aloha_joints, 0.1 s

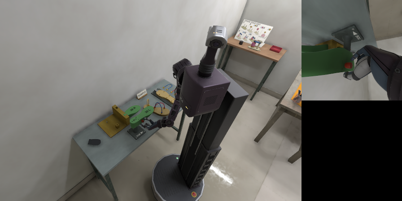R joints -26 25 -38 87 -92 -60 -19, 278 -246 932, 72 -63 28, 55 28 -79, 27, tips 12 13 105, 13 67 105, 6 38 58, -9 34 51, -18 33 46. Torso joints 911. Base. Camera 495 529 1939, -24 -68 -70, -95 31 2
[-0.450, 0.435, -0.656, 1.515, -1.614, -1.046, -0.338, 0.33, 0.012, 0.013, 0.105, 0.013, 0.067, 0.105, 0.006, 0.038, 0.058, -0.009, 0.034, 0.051, -0.018, 0.033, 0.046, 0.911, 0.000, 0.000, 0.000]

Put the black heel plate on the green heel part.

[-0.450, 0.435, -0.657, 1.515, -1.615, -1.046, -0.338, 0.32, 0.012, 0.012, 0.105, 0.013, 0.066, 0.105, 0.006, 0.037, 0.062, -0.009, 0.034, 0.054, -0.018, 0.033, 0.048, 0.911, 0.000, 0.000, 0.000]
